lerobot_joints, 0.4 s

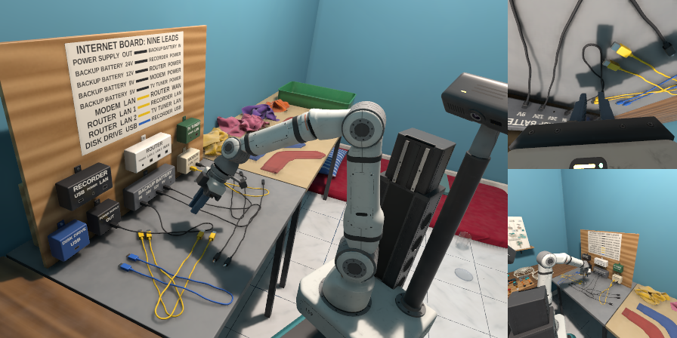R joints 63 6 116 36 38 -67, 363 -408 841, 51 -19 -84, 36 93 0, 21. Torso joints 225. Base. Camera 833 341 1457, -61 -64 -47, -76 64 10
{"j1.pos": 62.6, "j2.pos": 5.6, "j3.pos": 116.1, "j4.pos": 36.3, "j5.pos": 38.2, "j6.pos": -66.8, "grip.pos": 19, "t1.pos": 225.3, "forward.pos": 0.0, "left.pos": 0.0, "turn_left.pos": 0.0}

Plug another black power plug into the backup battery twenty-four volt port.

{"j1.pos": 61.8, "j2.pos": 2.5, "j3.pos": 121.6, "j4.pos": 40.6, "j5.pos": 53.5, "j6.pos": -97.8, "grip.pos": 19, "t1.pos": 225.3, "forward.pos": 0.0, "left.pos": 0.0, "turn_left.pos": 0.0}
